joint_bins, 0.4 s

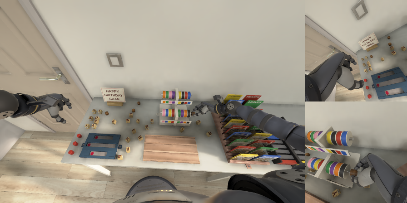R joints 23 68 -50 89 103 -30 22, 501 -337 890, -7 69 -72, 95 -17 -26, 9, tips 15 31 124, 15 65 125, 7 45 62, -10 43 56, -22 41 51. L joints 80 86 -79 134 61 -67 54, 440 320 1106, 0 0 -100, -100 0 0, 38, tips 15 -10 124, 15 -83 125, 6 -43 74, -10 -41 66, -22 -40 59. Torso joints 800. Base. Camera 126 -10 1507, 64 -8 -77, -13 -99 0

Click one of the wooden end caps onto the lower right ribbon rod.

131 126 125 131 118 130 139 0 128 128 128 128 128 128 128 128 128 128 128 128 128 128 128 128 128 128 128 128 128 128 101 128 128 128 128 128 128 128 128 128 128 128 128 128 128 128 128 128 128 128
